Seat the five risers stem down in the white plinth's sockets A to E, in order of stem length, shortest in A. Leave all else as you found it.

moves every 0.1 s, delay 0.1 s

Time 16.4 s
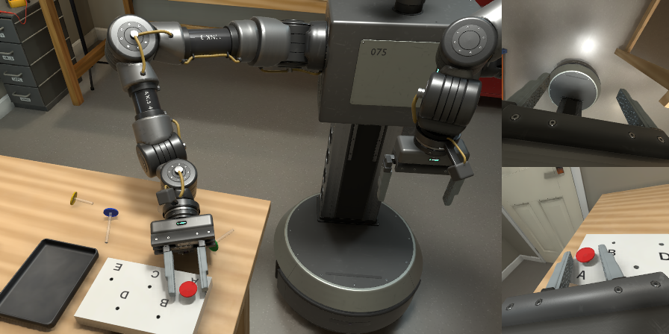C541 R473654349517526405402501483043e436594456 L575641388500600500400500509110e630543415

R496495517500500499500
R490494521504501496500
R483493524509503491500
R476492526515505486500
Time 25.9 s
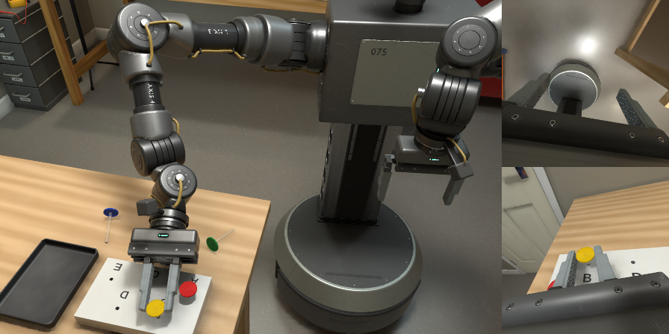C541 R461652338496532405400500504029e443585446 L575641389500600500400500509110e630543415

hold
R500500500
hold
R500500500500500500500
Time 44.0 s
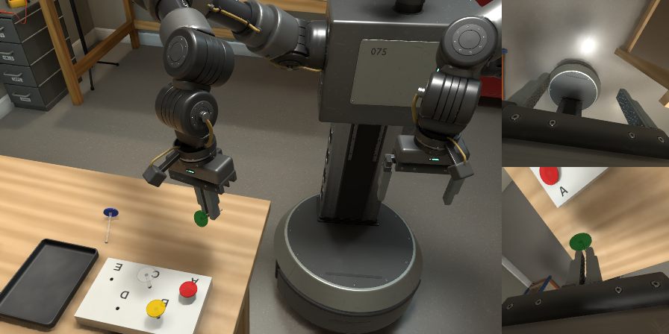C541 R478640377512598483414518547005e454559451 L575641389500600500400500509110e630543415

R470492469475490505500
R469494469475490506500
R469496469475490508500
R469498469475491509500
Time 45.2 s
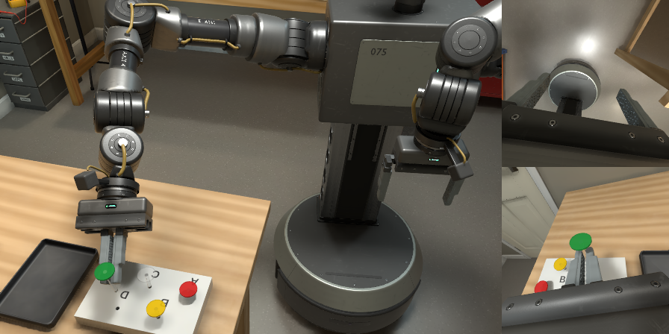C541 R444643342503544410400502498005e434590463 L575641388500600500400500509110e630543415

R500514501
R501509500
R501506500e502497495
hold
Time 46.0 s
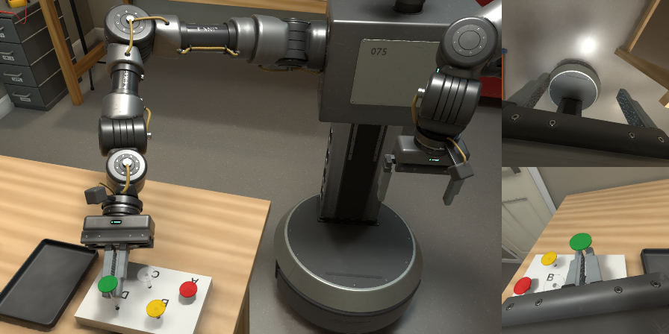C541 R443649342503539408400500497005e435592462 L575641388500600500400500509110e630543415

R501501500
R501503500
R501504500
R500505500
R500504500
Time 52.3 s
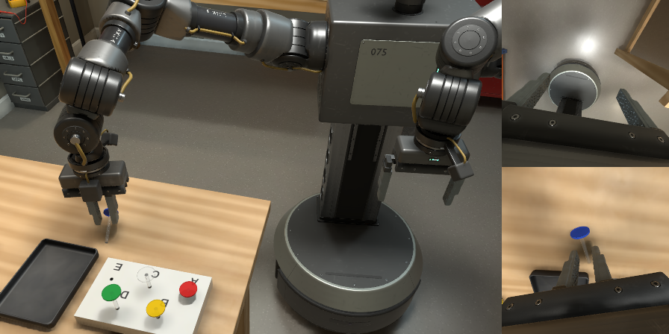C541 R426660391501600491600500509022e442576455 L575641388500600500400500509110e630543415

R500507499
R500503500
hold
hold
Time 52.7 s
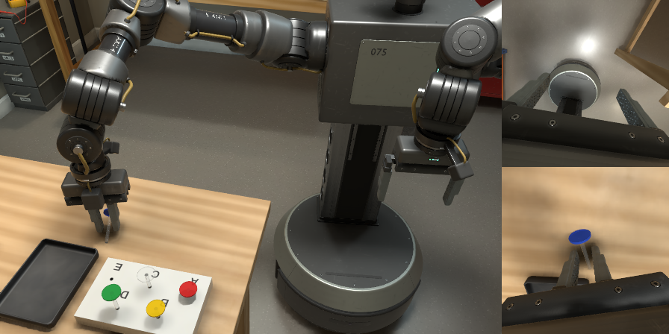C541 R426663391501600491600500509022e442577455 L575641388500600500400500509110e630543415

R501500500500500500478
hold
hold
R500499500
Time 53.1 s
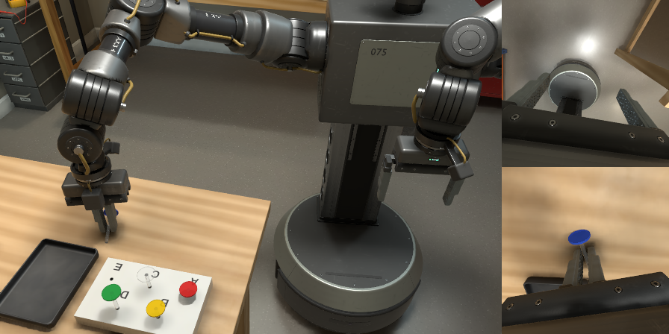C541 R427663391501600491600500509005e442577455 L575641388500600500400500509110e630543415

hold
hold
R500499500
R500494500
R500488500
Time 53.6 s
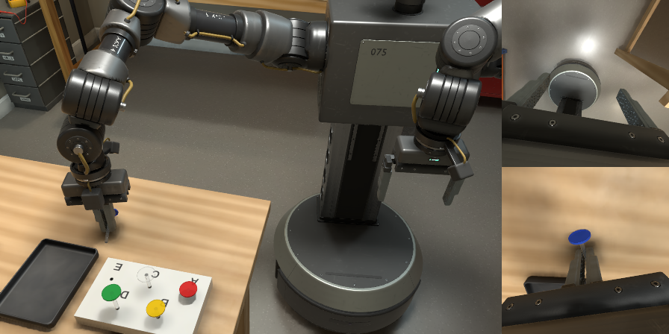C541 R426662390501600491600500509005e442577455 L575641388500600500400500509110e630543415

R500480500
R501477501
R501483500
hold
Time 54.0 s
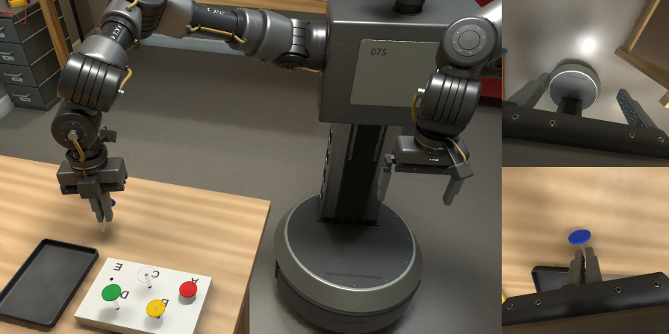C541 R427654391501600491600500509005e443573456 L575641389500600500400500509110e630543415

hold
hold
hold
R501497498497493502500
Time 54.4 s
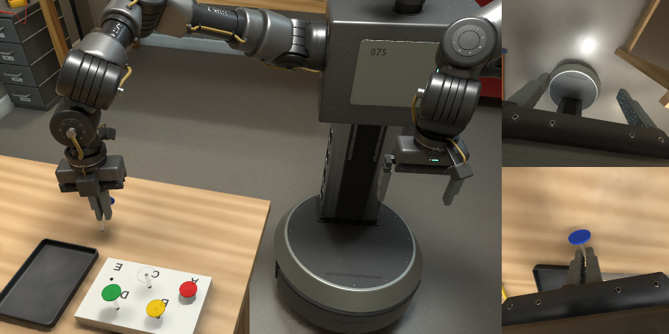C541 R426655391501600491600500509005e443573455 L575641388500600500400500509110e630543415

R502494495494486505500
R502490493491479508500
R503488490489473510500
R503487489488470513500
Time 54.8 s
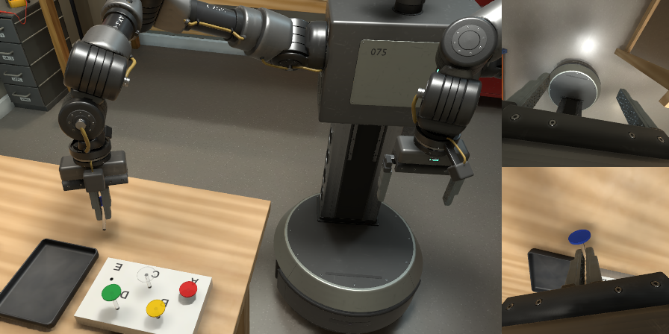C541 R427651388495598479593512536005e441572462 L575641388500600500400500509110e630543415

R504487488489469515500
R504489487489469517500
R504490486490470519500e493507517
R504491485491471520500
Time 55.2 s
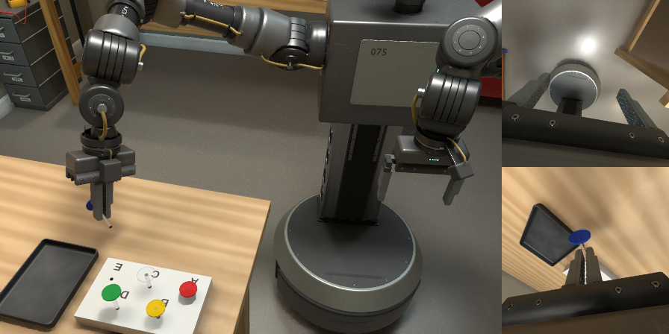C541 R429646382486590459562540568005e438573471 L575641388500600500400500509110e630543415

R504493484491471522500
R505494484492471524500
R505495484493473525500
R505496484493475526500
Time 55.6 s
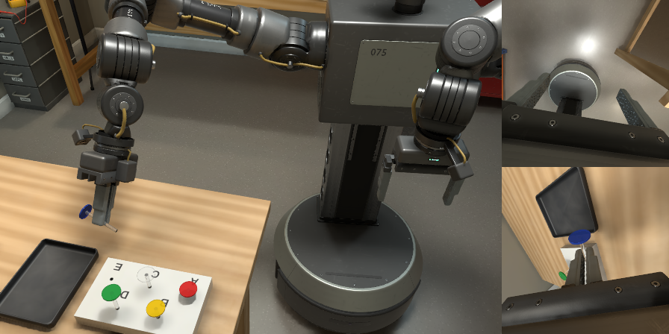C541 R431644375478579442513561578005e436575475 L575641389500600500400500509110e630543415

R505497484494476527500
R505496484495477529500
R505497483495478530500
R506498484496480531500
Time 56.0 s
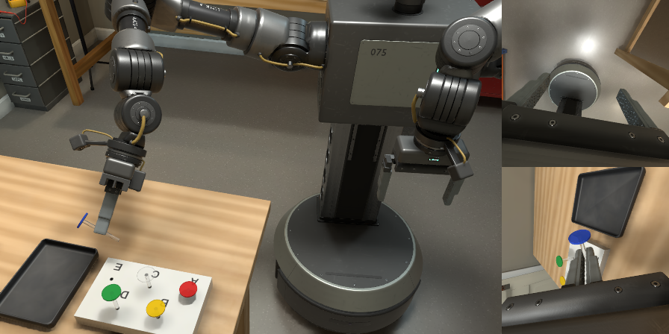C541 R433642368471562428461561569005e435578475 L575641389500600500400500509110e630543415

R505499484496481532500
R505499484497482533500
R505499484497484534500
R506500483497487533500
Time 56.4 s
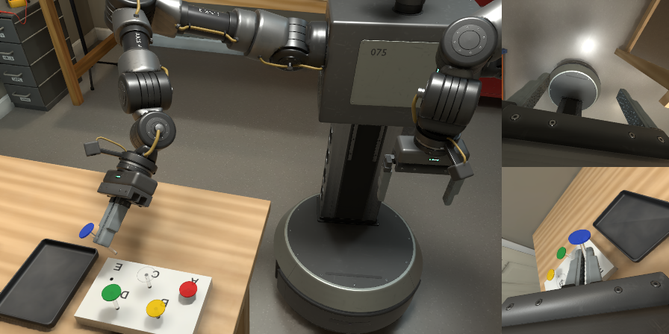C541 R435642361465543417422535551005e435581472 L575641389500600500400500509110e630543415

R505502484498489532500
R504505488498491527500
R503506493499494520500
R501508497499497511500
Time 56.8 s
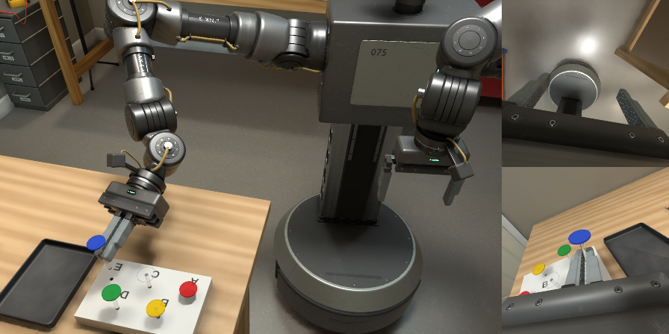C541 R437644356462527411408503540005e435585465 L575641388500600500400500509110e630543415

R500509499
R500508500
R501506500
hold
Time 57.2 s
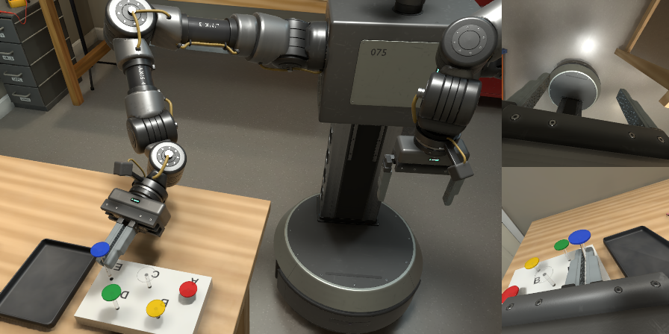C541 R437647356462525411408500539005e435587463 L575641388500600500400500509110e630543415

hold
hold
R500501501
R500503501
R500504500
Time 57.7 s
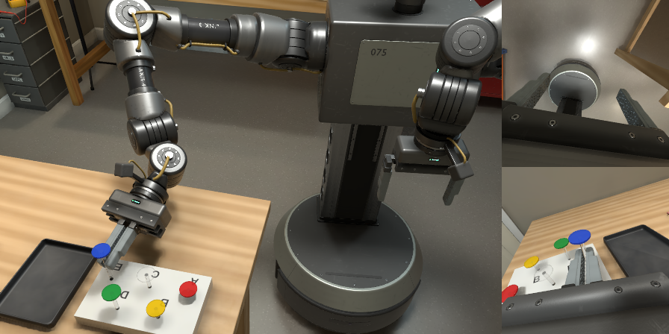C541 R437648356462525411408500539005e435587463 L575641388500600500400500509110e630543415

R500504500
R501504500
R500504500
R500503500
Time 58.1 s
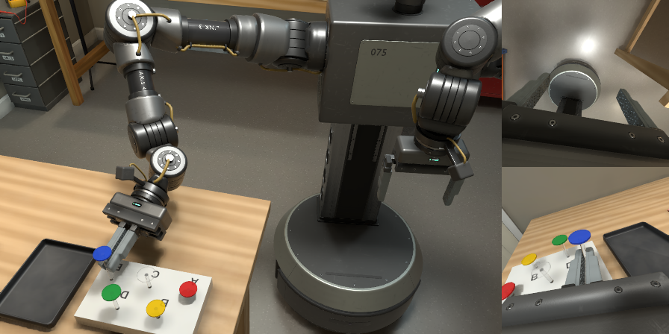C541 R437650356462525411408500539005e436588462 L575641388500600500400500509110e630543415

R500505500
R501505500
R501505500
R500505500
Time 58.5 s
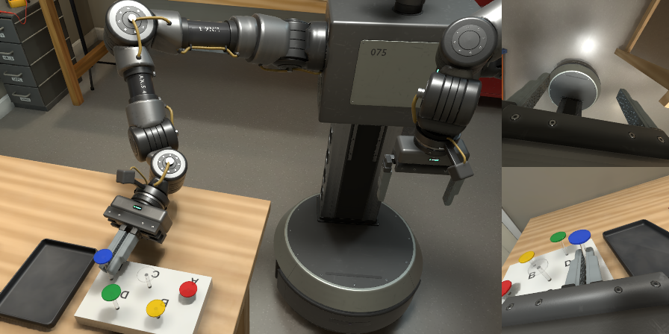C541 R437652356462525411408500539005e436589460 L575641388500600500400500509110e630543415

R500505500
R500504500
hold
hold
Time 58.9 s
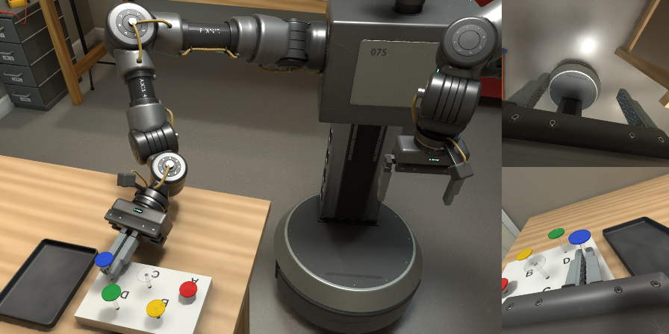C541 R437653356462525411408500539005e436590459 L575641389500600500400500509110e630543415

R501501500501500500517
hold
hold
hold
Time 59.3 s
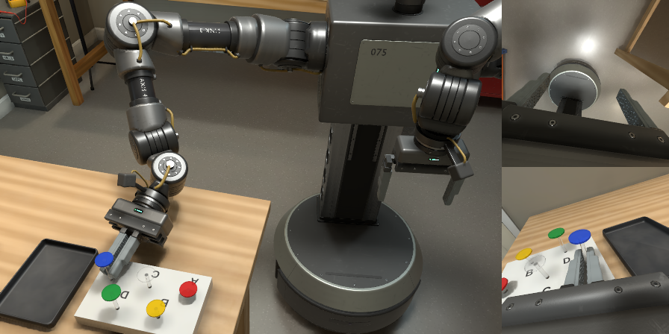C541 R437653356462526411408500539021e436590459 L575641388500600500400500509110e630543415

hold
hold
hold
hold
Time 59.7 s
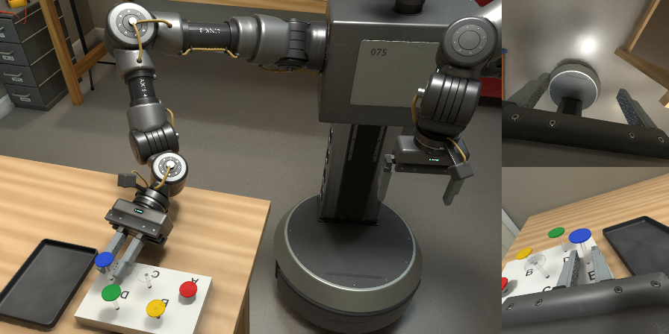C541 R437653356462526411408500539022e436589459 L575641388500600500400500509110e630543415

R502499505
R504497509
R505496513
R507493516500499500500
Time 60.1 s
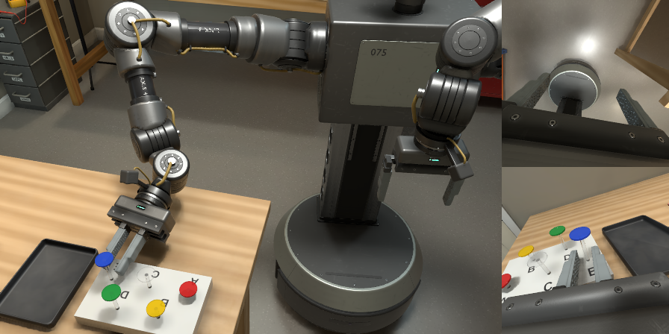C541 R439652359462526411408500539022e435590463 L575641388500600500400500509110e630543415

R508487522504497499500
R510479525508495498540e490499549
R511473523511494497540e491503551
R510472520512493497540e495504539
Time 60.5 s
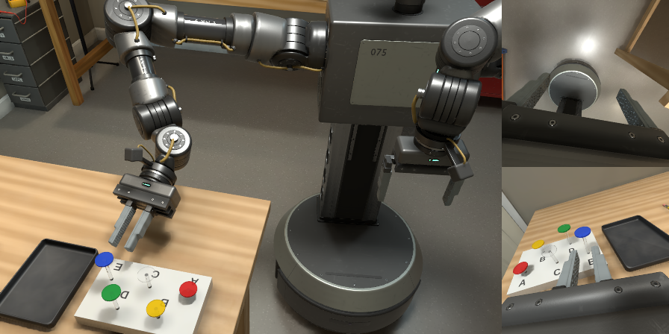C541 R443645369469535412406499533027e431591480 L575641389500600500400500509110e630543415

R508470518514492496540e499496528
R509465520516490495540
R508462522517490495540
R506468519515492496540
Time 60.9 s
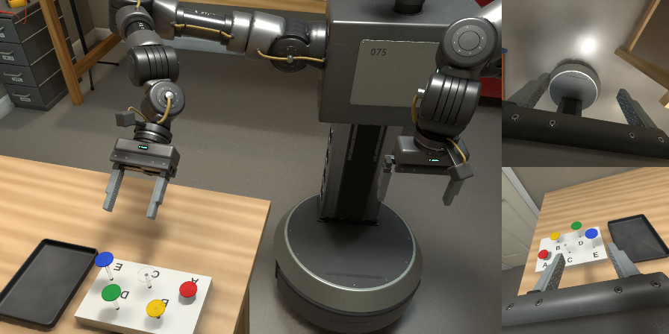C541 R446631377484554417402499519085e432585490 L575641388500600500400500509110e630543415

R504478512511495497500
R501489505506497498500
hold
R499500501501500500500
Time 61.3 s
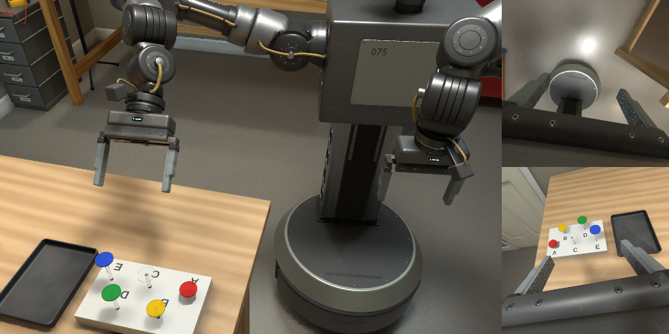C541 R447625380490562422401500513110e434577492 L575641388500600500400500509110e630543415

hold
hold
hold
hold
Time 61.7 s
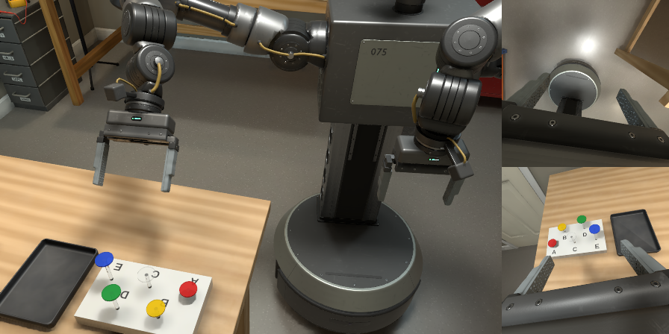C541 R447625380489563423401500514110e434577492 L575641388500600500400500509110e630543415

hold
hold
hold
hold
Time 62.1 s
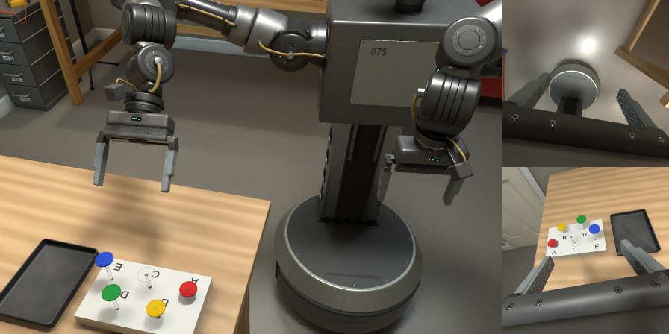C541 R447625380489563423401500514110e434577492 L575641388500600500400500509110e630543415

hold
hold
hold
hold
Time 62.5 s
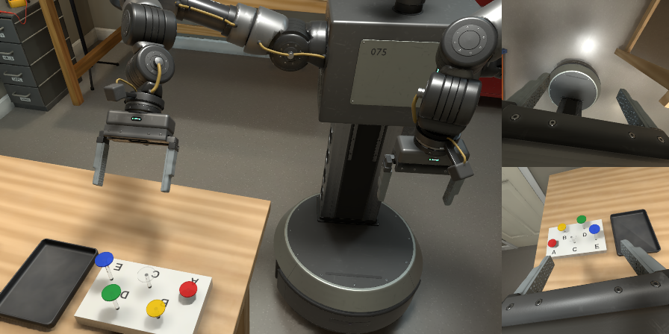C541 R447625380489563423401500514110e434577492 L575641388500600500400500509110e630543415

done
